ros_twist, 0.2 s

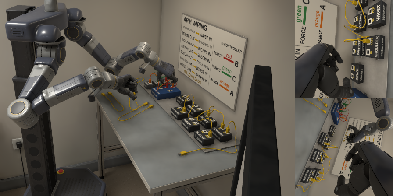R 460 -239 1053, 85 0 -53, 0 100 1, 23, tips 16 20 106, 16 74 107, 7 43 74, -10 40 66, -22 39 60. L 604 84 988, 18 46 -87, -93 36 0, 24, tips 17 -20 106, 17 -74 107, 6 -44 74, -10 -40 66, -21 -39 60. Base. Camera 526 -1484 1637, -2 90 -43, 100 4 3

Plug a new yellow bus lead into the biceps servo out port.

right_twist: {linear: {x: 0.000, y: 0.000, z: 0.000}, angular: {x: 0.00, y: 0.00, z: 0.00}}
right_gripper: {position: 0.024}
right_thumb: {thumb_x: 0.000, thumb_y: 0.000, thumb_z: 0.000}
right_index: {index_x: 0.000, index_y: 0.000, index_z: 0.000}
right_middle: {middle_x: 0.000, middle_y: 0.000, middle_z: 0.000}
right_ring: {ring_x: 0.000, ring_y: 0.000, ring_z: 0.000}
right_little: {little_x: 0.000, little_y: 0.000, little_z: 0.000}
left_twist: {linear: {x: 0.000, y: 0.000, z: 0.000}, angular: {x: 0.00, y: 0.00, z: 0.00}}
left_gripper: {position: 0.024}
left_thumb: {thumb_x: 0.000, thumb_y: 0.000, thumb_z: 0.000}
left_index: {index_x: 0.000, index_y: 0.000, index_z: 0.000}
left_middle: {middle_x: 0.000, middle_y: 0.000, middle_z: 0.000}
left_ring: {ring_x: 0.000, ring_y: 0.000, ring_z: 0.000}
left_little: {little_x: 0.000, little_y: 0.000, little_z: 0.000}
cmd_vel: {linear: {x: -0.062, y: -0.054}, angular: {z: 0.29}}
